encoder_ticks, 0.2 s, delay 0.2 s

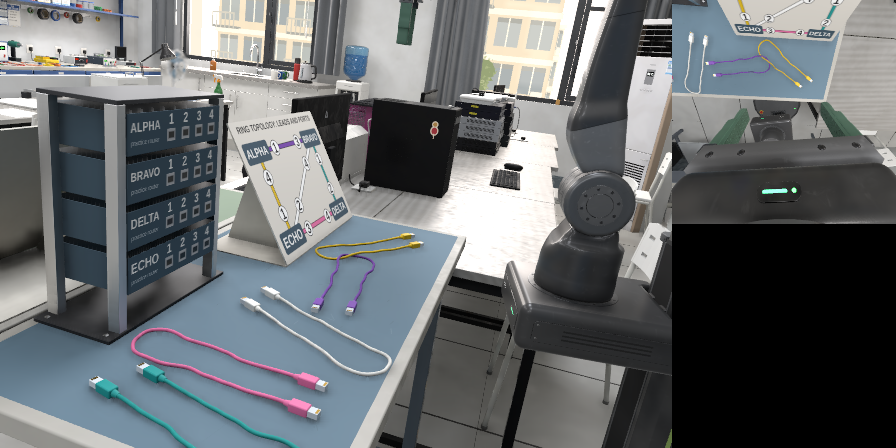R joints 5 12 63 -1 104 -5, 456 -107 459, 0 -2 -100, -2 -100 2, 104. Torso joints 480. Camera 374 1061 414, 15 -94 -29, -98 -18 11
2108,2189,2770,2034,3234,1995,104,480

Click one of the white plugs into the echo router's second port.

1953,2212,2891,1935,3110,2222,27,480
